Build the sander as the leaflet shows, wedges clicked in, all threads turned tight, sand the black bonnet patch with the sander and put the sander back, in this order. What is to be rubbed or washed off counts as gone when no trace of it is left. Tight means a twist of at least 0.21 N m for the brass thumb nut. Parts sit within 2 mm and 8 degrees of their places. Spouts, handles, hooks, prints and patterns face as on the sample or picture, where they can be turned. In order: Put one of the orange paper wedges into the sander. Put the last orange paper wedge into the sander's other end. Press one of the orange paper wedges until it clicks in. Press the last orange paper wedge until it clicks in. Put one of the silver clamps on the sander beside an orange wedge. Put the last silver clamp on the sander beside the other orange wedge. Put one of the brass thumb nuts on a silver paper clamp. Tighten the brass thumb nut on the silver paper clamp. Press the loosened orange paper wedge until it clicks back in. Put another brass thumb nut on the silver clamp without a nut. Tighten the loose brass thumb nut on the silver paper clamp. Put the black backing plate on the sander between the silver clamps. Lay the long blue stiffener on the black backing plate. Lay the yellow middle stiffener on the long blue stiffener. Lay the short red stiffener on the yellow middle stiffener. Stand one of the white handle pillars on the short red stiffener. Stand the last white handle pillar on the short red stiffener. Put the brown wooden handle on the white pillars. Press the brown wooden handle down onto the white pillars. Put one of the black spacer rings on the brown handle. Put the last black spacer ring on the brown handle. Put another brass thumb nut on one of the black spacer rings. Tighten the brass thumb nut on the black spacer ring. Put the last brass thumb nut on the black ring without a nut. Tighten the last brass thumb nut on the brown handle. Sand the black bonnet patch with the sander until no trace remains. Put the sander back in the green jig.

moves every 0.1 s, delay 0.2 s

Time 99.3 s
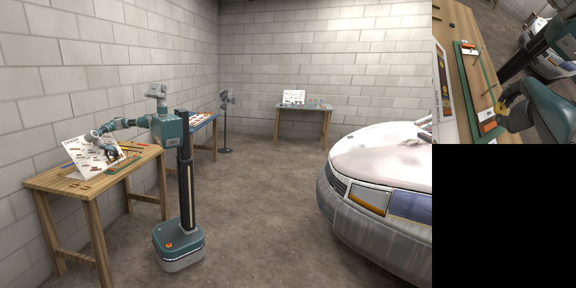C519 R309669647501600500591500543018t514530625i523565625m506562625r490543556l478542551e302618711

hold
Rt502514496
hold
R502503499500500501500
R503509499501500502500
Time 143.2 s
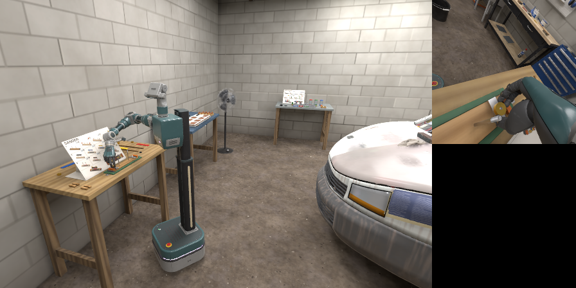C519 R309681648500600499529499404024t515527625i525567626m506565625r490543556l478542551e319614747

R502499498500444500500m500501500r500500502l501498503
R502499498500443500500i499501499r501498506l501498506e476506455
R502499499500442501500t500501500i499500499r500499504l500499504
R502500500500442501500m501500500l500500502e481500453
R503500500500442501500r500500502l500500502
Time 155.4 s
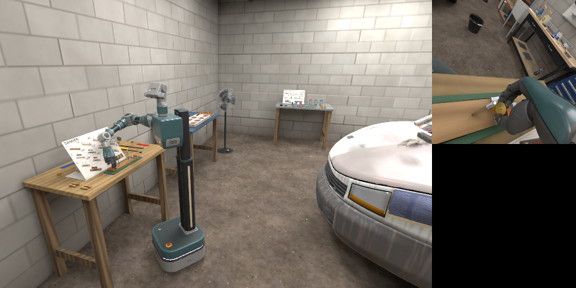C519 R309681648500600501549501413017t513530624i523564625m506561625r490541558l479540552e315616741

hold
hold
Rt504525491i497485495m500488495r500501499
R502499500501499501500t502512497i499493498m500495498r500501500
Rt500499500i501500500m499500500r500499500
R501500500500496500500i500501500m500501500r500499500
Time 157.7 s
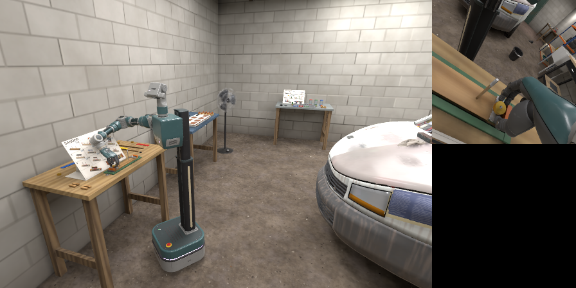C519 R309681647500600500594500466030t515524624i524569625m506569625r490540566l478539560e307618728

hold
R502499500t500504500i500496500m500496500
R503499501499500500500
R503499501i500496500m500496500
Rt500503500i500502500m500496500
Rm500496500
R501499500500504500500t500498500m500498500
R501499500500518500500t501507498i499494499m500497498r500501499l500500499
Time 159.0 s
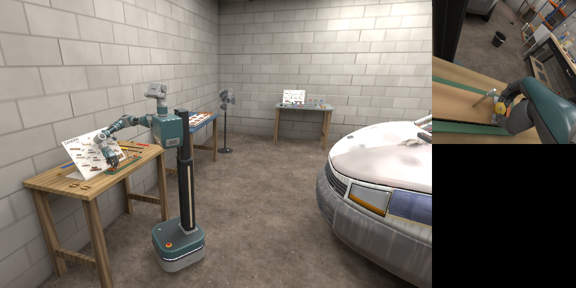C519 R309681648500600500575500434019t513530623i524565625m507563624r490540563l479539557e312617737

R502499500500528500500t507525490i498487496m500487494r500500497l500500498
R502499500499512500500t508527489i498486495m500486494l500500498
R502500499r500501497l500500498
Rm499485493l500501498
hold
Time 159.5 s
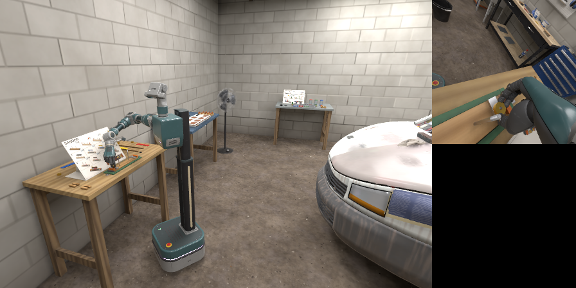C519 R309681648500600499528499404017t512532623i524565625m507563625r490540559l479540554e320614747

hold
Rt507521492i498490497m499489495r500501499
R502499500501500500500t503507498i499497499m499496499r500501500
Rt500499500i500501500m500501500r500500501
R502500500500496500500t500499500i500501500m500501500r500499501
R501500500500480501500t500499500i500502500m500502500
R501500499500461501500t501498500i500502500m500502500
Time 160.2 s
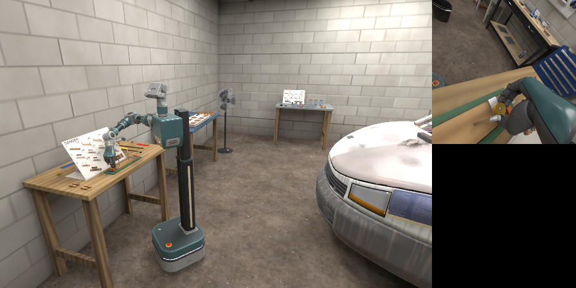C519 R310681648500600500529500404021t511529624i524566625m507564625r491541557l479541552e319614747

R501500498500450500500t501497500i500503500m501503500
R502500498500448500500e476505463
R502500498500448500500i500501500
R502500499500447500500t501498500i500499500m499501500r500500502l500498502
R502500499500447500500t502498501r499501504l500499505
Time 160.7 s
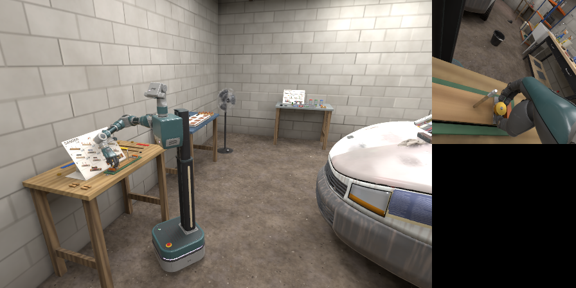C519 R310681648500600500584500445027t512526623i524569625m508568625r491540558l479541552e312617736

R502500499499448501500i499500500r499500504e484501457
R502500499500448501500t502499500l500500502
R502500500500451501500t501500500r500500502l500500502
R501499500500468501500t501500500r500500502
R501499499500486501500r500500502
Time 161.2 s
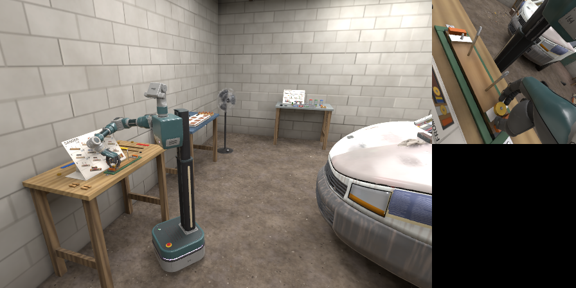C519 R310682647500600499595500532029t515525624i523569625m507569625r490540562l478539556e303618715

Rr500500502l501500502
Rr500500502
Rt498498500
R501501499500501500500t499503500i500496500m500495500
R501501499501502500500
Rm500495500
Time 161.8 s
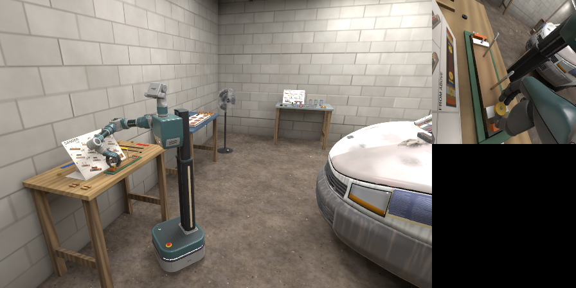C519 R310681647500600499586501551028t516526624i523569625m507569625r490541566l479539559e301619709

R502501500t499503500i500501500m500495500
R502501500500501500500t500504499i500498499m499498499
Rt501516496i499491498m499493497r500500498l500500498
R501500500500508500500t502527490i498486496m499488494r500500497
R501499500500521500500t502522492i499490497m500490496r500500497l501500497e503498514
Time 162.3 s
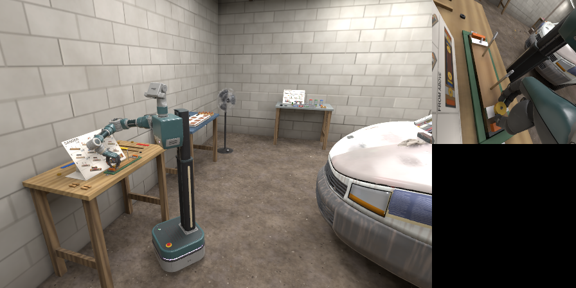C519 R310682647500600500587500549021t516529624i523567625m506563625r490541566l479539559e301619709

R501499500500532500500t503521493i499489497r500500497
R501499500500536500500t505523491i498488496m499488495r500500497l501501498
R501499500500533500500t507526490i498487496m499486494r500500497l500500498
R501499499500527500500t509530488i497486496m499484493r500500497l500500498
R501499499500522500500l500500498
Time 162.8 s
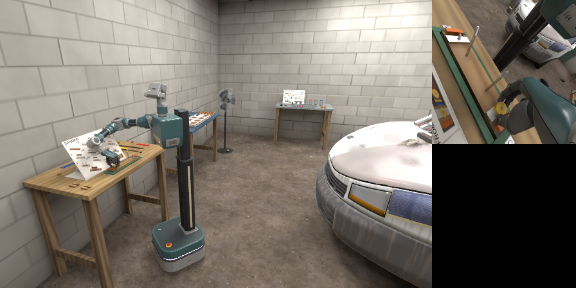C519 R310682647500600500599500514018t511531623i524564625m506563625r490540561l479540556e303619717

R501499499500521500500t512530488r500501497l500501498e506496517
R501499500500521500500t513530487l500501498
R501499500500521500500
R501499500500520500500t515530487r500501499l500501499
R501499500500521501500
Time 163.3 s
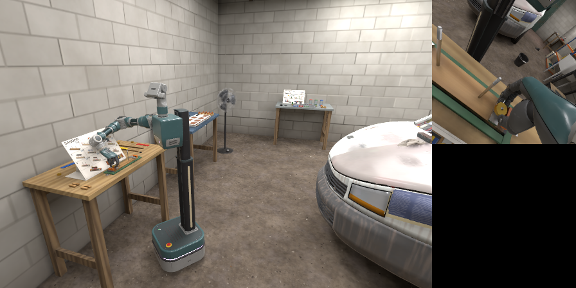C519 R310682647500600500596500474017t509531623i524563625m506563625r490541557l478541552e306618726

R502499501500517501500
Rt517529487i497485494r499501499
R502500500
R502500500500501500500t519529487i496484494
hold
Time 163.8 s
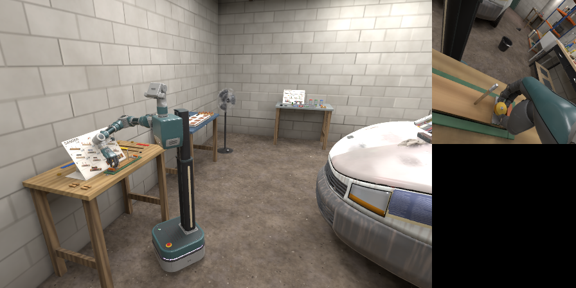C519 R310682647500600500585500448015t508532623i525564625m506562625r490542556l478542551e310618733

R502499500500502500500
R502500500500507500500t520530487
R502500500500512500500
R502499500500515500500t521530486i496483493
R502499500500515500500
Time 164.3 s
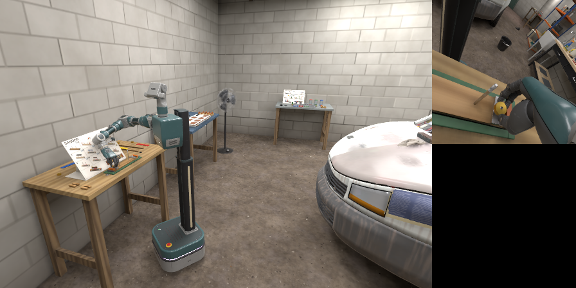C519 R310682647500600500584500446015t509532623i525564625m506561625r489543556l478542551e310618733

R502499500500511501500
hold
Ri495482493m499488494
hold
hold
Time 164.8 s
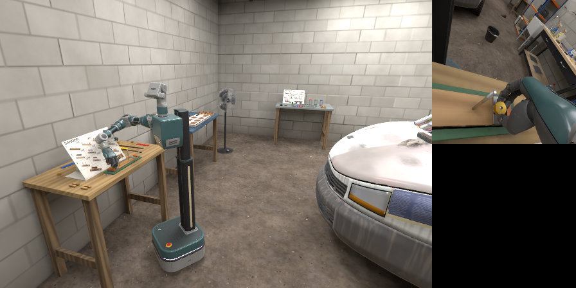C519 R310682647500600500573500432015t510532623i526564625m506560624r489543556l478542551e312617737

Rt511516495i497490497m501494498
Rt500499500i500499500m501500500
Ri500501500m500501500
Rt501499500i500502500m500502500
R501500501t502499500i500502500m500502500
Rt502498500i500503500m500503500
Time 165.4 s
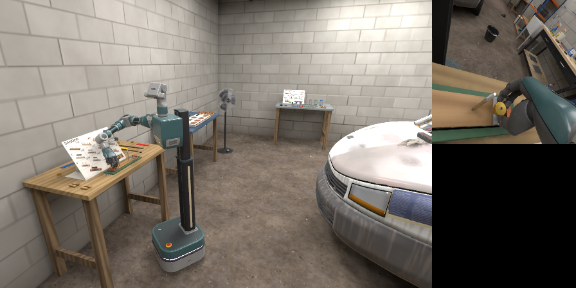C519 R310682647500600500573500431019t508529623i526565625m505561624r489543556l478542551e313617737

Rt504492500i499507500m500509500r500500503l501498502
Rt506492501i498506500m501510501r500499504l501498503
Rt504495501i498502500m501510501r500498507l501498504
Rt502499501m501509501l500499505
Rt501501500i499499500r500500503
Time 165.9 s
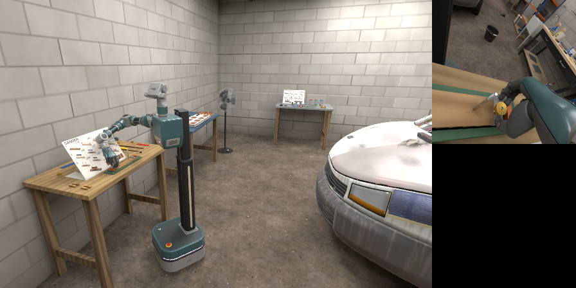C519 R310682648500600500572500431034t513522624i525572625m506569624r490542559l479540554e313617738

Rt501501500m501506501r500500502l500501503
Rm500504502r500500502l501500502
hold
R501495499m500503502r500500502
R501486499
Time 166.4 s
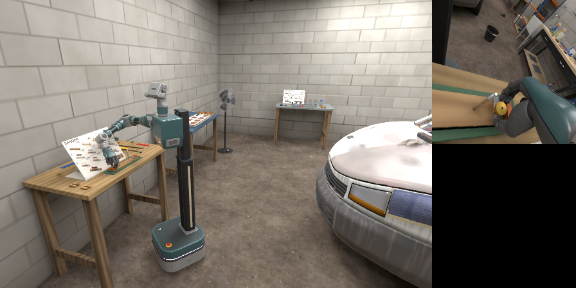C519 R310682648500600500572500431035t515522624i524571625m507573625r490541565l479539559e313617738

R502473499m500502501e501489503
R502461500m499497500
R502455500m499496499
R501455500
R501461500
